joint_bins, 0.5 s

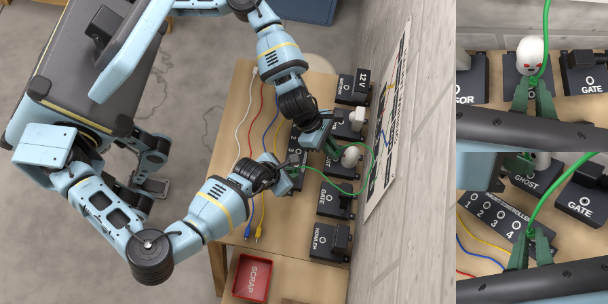R joints 133 38 -106 103 80 -42 26, 612 -83 60, 45 46 -76, 72 -70 0, 12. L joints 134 10 -111 73 73 -50 61, 712 7 60, 62 -16 -77, -25 -97 0, 12. Torso joints 341. Base. Camera 599 -683 1412, -11 42 -90, 97 23 -2

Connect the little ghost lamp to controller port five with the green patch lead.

126 126 123 126 124 134 130 1 123 127 126 125 124 131 130 1 129 128 128 128
